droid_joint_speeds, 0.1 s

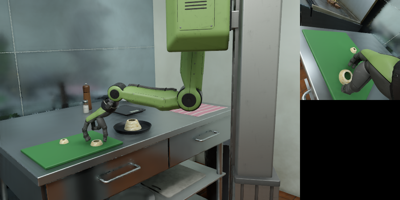R joints -3 3 102 -63 5, 473 -179 39, 0 0 -100, 100 -7 0, 62, tips 15 8 125, 24 85 125, 7 85 126, -10 40 66. Torso joints 913. Base. Camera 0 820 411, 23 -95 -20, -97 -22 -3

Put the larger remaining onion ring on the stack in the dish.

[-0.01, 0.00, -0.07, 0.08, 0.00, 0.54, 0.000, 0.070, 0.000, 0.000, -0.080, 0.000, 0.000, -0.080, 0.000, 0.000, 0.000, 0.000, 0.000, 0.000, 0.000, 0.00]
